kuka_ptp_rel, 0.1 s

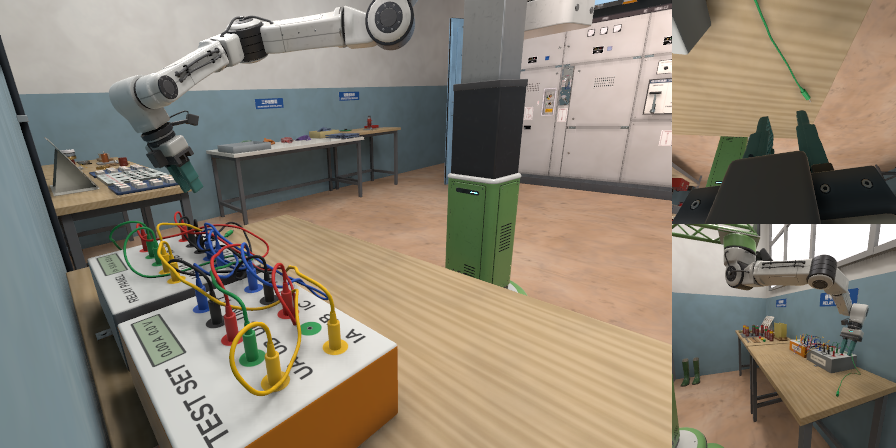R joints 48 91 -113 84 101 -88 12, 827 -178 174, -37 -10 -93, 37 -93 -5, 29. Torso joints 576. Base. Camera 1010 742 335, -52 -80 -31, -83 56 -6

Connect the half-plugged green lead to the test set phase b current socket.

PTP_REL {A1 -3.26, A2 -2.97, A3 -1.97, A4 -7.51, A5 0.13, A6 -3.89, A7 -2.45}
GRIP(29.7)
